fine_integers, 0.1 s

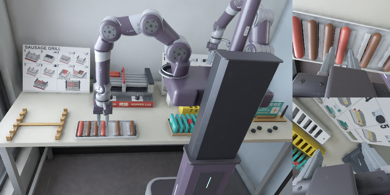R 494 -185 1101, 1 0 -100, 87 -50 1, 94. L 103 506 874, 0 0 -100, 3 -100 0, 30. Base. Camera -786 457 1610, 83 -16 -53, -12 -99 10
49382,-18514,110091,27171,15680,63,9400,10317,50605,87436,-31372,-397,-1,3018,0,0,0

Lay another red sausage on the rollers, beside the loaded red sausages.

49407,-18467,110085,27177,15681,68,9400,10553,50541,84918,-31340,-420,-38,3018,0,5,0
